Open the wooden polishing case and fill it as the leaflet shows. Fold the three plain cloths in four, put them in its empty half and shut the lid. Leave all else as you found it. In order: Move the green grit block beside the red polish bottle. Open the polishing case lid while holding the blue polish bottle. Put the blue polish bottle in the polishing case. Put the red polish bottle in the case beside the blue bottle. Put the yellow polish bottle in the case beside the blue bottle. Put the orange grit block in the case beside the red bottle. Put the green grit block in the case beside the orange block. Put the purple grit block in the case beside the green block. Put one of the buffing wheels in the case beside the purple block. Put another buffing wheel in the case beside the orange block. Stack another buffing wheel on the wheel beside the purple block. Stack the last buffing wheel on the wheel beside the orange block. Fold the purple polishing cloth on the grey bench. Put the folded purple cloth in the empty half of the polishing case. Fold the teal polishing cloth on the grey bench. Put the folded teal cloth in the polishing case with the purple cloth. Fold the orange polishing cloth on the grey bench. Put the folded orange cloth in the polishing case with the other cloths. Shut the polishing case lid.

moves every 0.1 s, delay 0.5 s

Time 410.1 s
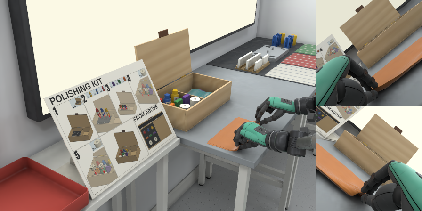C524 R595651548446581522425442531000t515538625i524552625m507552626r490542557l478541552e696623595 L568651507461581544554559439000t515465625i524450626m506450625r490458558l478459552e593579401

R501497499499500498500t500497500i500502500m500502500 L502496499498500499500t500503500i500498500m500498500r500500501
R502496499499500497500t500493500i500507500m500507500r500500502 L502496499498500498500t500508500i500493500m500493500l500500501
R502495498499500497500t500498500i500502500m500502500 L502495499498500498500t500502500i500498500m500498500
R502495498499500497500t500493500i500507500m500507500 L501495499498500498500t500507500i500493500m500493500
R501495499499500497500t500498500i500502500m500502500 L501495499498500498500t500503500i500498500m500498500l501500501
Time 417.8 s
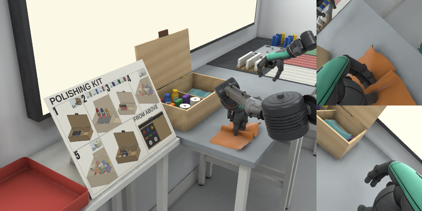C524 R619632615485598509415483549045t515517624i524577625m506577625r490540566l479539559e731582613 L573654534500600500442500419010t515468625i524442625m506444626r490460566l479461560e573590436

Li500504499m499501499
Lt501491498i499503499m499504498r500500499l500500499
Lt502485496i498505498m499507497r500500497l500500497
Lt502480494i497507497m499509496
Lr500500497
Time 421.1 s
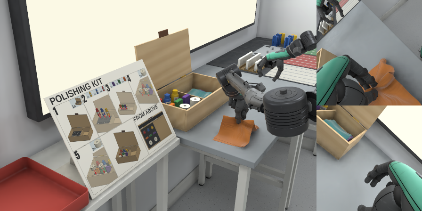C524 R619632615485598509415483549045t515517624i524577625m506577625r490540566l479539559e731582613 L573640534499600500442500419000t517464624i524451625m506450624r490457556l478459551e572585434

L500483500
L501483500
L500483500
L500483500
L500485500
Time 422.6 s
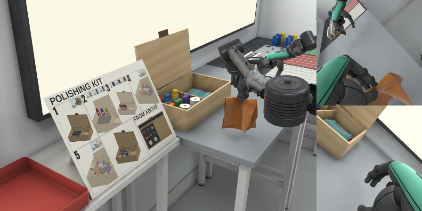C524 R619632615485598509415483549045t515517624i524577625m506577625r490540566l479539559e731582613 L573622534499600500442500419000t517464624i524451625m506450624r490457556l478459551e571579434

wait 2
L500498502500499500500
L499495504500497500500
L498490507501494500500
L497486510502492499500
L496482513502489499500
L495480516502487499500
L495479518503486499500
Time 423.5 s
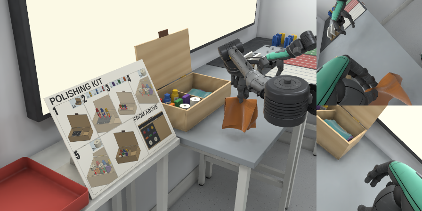C524 R619632615485598509415483549045t515517624i524577625m506577625r490540566l479539559e731582613 L573621534500600500443500418000t517464624i524451625m506450624r490457556l478459551e571579435

L495481520503485499500e497491507
L494482522504484500500
L494484523504483500500
L494485524505482500500
L494486524505482500500
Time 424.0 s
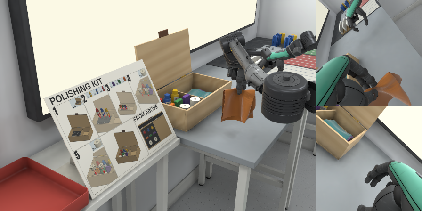C524 R619632615485598509415483549045t515517624i524577625m506577625r490540566l479539559e731582613 L570613541501600503460503408000t517464624i524451625m506450624r490457556l478459551e570577437

L494486525505482500500
L495486525505482500500
L495486525505481500500
L494488525505482500500
L494490525505482501500
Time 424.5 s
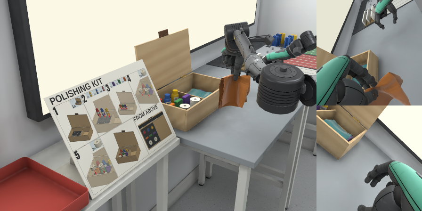C524 R619632615485598509415483549045t515517624i524577625m506577625r490540566l479539559e731582613 L567605553500600510488510401000t517464624i524450625m506450624r490457556l478459551e568573442

L493494525506483501500e499494519
L493496525506484502500
L493498525506484503500
L494500525506484504500
L493500525507484504500
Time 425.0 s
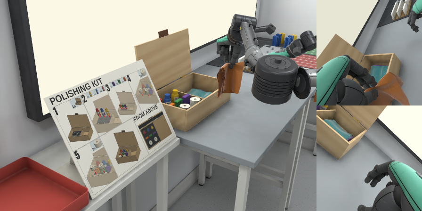C524 R619632615485598509415483549045t515517624i524577625m506577625r490540566l479539559e731582613 L564599566496598517519517403000t517464624i524450625m506450624r490457556l478459551e567571451

L493500525507484504500
L493500525507484503500
L493500525506485503500
L493500525506486504500
L492501523506487504500e507501528
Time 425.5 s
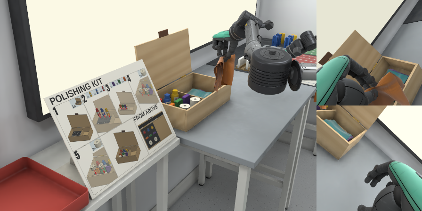C524 R619632615485598509415483549045t515517624i524577625m506577625r490540566l479539559e731582613 L560598579485596525543529415000t517464624i524450625m506450624r490457556l478459551e567570462

L492502521506488504500
L490502518505491505500
L490503516504493505500
L489504515504494505500
L489504514504494504500
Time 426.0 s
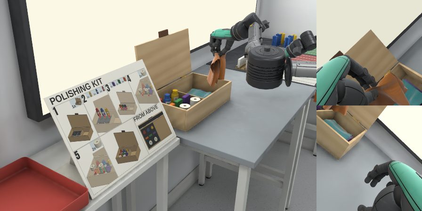C524 R619632615485598509415483549045t515517624i524577625m506577625r490540566l479539559e731582613 L557598591474592529560539430000t517464624i524450625m506451624r490457556l478459551e570572476

L489504514504494505500
L488503514504494505500
L489505514504495504500
L490506512503496504500
L491508509502498504500e505502509
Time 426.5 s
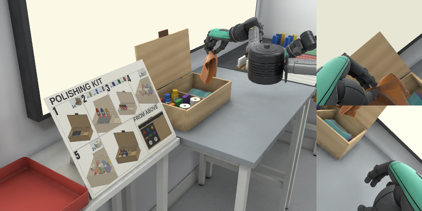C524 R619632615485598509415483549045t515517624i524577625m506577625r490540566l479539559e731582613 L551600601463587532566549443000t517464624i524450625m506451624r490457556l478459551e574574486

L491508507502499503500
L492509506502499502500
L492510506502499502500
L492511506502500502500
L492511506501500502500
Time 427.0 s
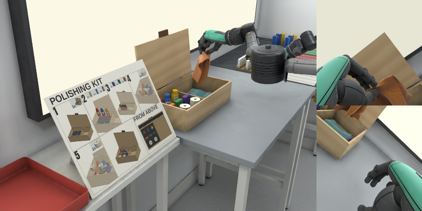C524 R619632616485598509415483549045t515517624i524577625m506577625r490540566l479539559e731582613 L545602607454582533567557451000t517464624i524450625m506451624r490457556l478459551e577577493

L493510505501500502500
L494508504501500502500
L496505503
L497503501
hold
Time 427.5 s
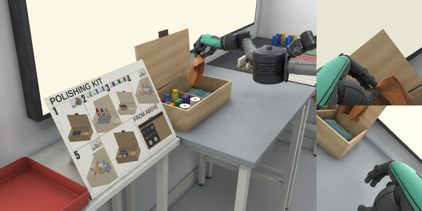C524 R619632616485598509415483549045t515517624i524577625m506577625r490540566l479539559e731582613 L541607610451580535565560454000t517464624i524450625m506451624r490457556l478459551e580579496

hold
L500500500
hold
hold
hold
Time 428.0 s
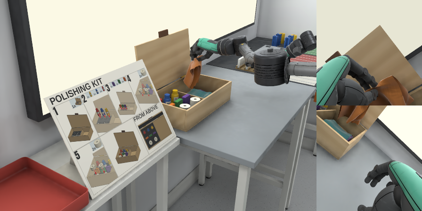C524 R619632616485598509415483549045t515517624i524577625m506577625r490540566l479539559e731582613 L538610612450579536564562454000t517464624i524450625m506451624r490457556l478459551e581581497

hold
hold
hold
L501499498 B501499500
L502499496 B503498500
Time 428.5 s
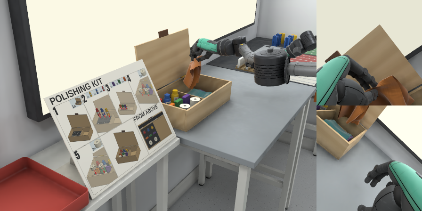C524 R619632615485598509415483549045t515517624i524577625m506577625r490540566l479539559e731582613 L538610612450579536564562454000t517464624i524450625m506451624r490457556l478459551e581581497

L503500495 B505497500
L503501494 B507496500
L504501492 B509495500
L504500490 B510494500
L506500489e493498489 B511494500
L506500488e493498488 B512493500
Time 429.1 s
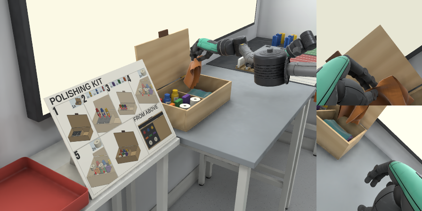C524 R618632616485598509415483549045t515517624i524577625m506577625r490540566l479539559e731582614 L539610611450579536564562454000t517464624i524450625m506451624r490457556l478459551e579581497

L507499486e493499487 B514493501
L507500486500500500500e493500486 B514492501
L507500485 B515492500
L507501485 B515492500
L508499485 B516492500
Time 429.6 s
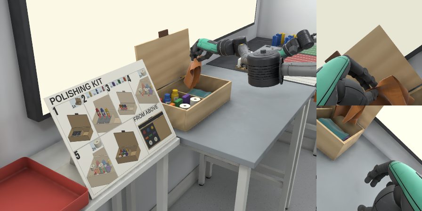C524 R616632621485598509415483549045t515517624i524577625m506577625r490540566l479539559e729582619 L539610612450579536564562454000t517464624i524450625m506451624r490457556l478459551e574581497

L508500485 B515491501
L507500485 B515491500
L507500486 B514492500
L508499487 B514493500
L506499487 B513493500
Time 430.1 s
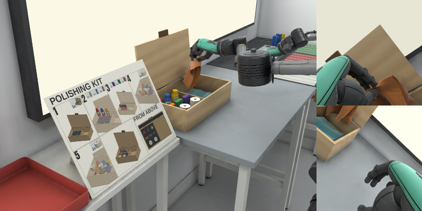C524 R612632629485598509415483549045t515517624i524577625m506577625r490540566l479539559e725582627 L538610612449578536564562454000t517464624i524450625m506451624r490457556l478459551e567581498

L505500488 B511494500
L505500490e497497491 B510495500
L505499491 B508496501
L503498492 B507496500
L502500495 B505497500
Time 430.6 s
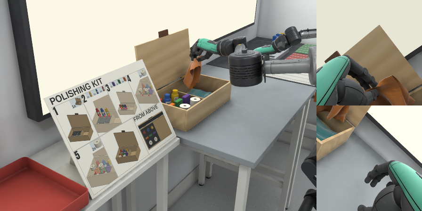C524 R609632636485598508415483549045t515517624i524577625m506577625r490540566l479539559e721582634 L538610612449578536564562454000t517464624i524450625m506451624r490457556l478459551e561582499

hold
L501500499
hold
hold
hold
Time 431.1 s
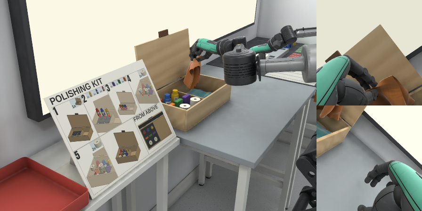C524 R606632640485598509415483549045t515517624i524577625m506577625r490540566l479539559e719582638 L538610612450579536564562454000t517464624i524450625m506451624r490457556l478459551e558582499

hold
hold
hold
hold
hold
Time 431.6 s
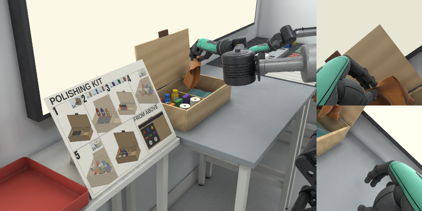C524 R606632641485598509415483549045t515517624i524577625m506577625r490540566l479539559e719582639 L538610612449579536564562454000t517464624i524450625m506451624r490457556l478459551e558582499

hold
hold
hold
hold
hold
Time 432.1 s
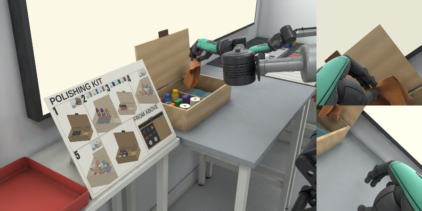C524 R606632641485598509415483549045t515517624i524577625m506577625r490540566l479539559e719582639 L538610612449579536564562454000t517464624i524450625m506451624r490457556l478459551e558582499

L500499500498500498500
L499499500496500495500
L498498501494500491500
L497499502492500488500
L498499502491500487500
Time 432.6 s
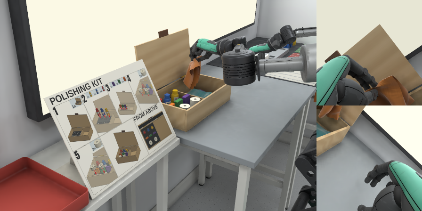C524 R606632641485598509415483549045t515517624i524577625m506577625r490540566l479539559e719582639 L538610612449579536564562454000t517464624i524450625m506451624r490457556l478459551e558582499

L498499502491500487500
L497498502491500487500
L496498502491500487500
L497500501491500487500e503490511
L497500501491499487500
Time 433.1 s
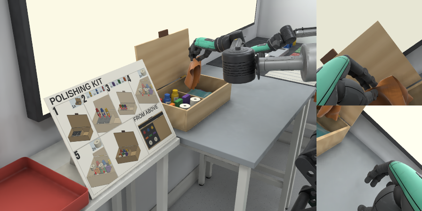C524 R606632641485598509415483549045t515517624i524577625m506577625r490540566l479539559e719582639 L537611612460587528571548449000t517464624i524450625m506451624r490457556l478459551e558579501

L497499502491499487500
L497500502491500487500
L497499502492500487500
L497499502492500487500
L497500502491500488500
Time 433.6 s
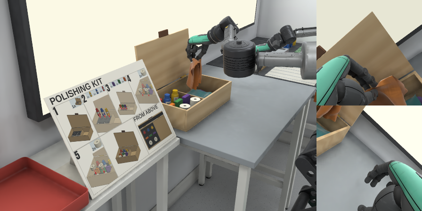C524 R606632641485598509415483549045t515517624i524577625m506577625r490540566l479539559e719582639 L537611612483598511580520443000t517464624i524450625m506451624r490457556l478459551e560575507

L497500501491500488500
L498500501493500490500
L498500501495500493500
L499500500497500496500
hold
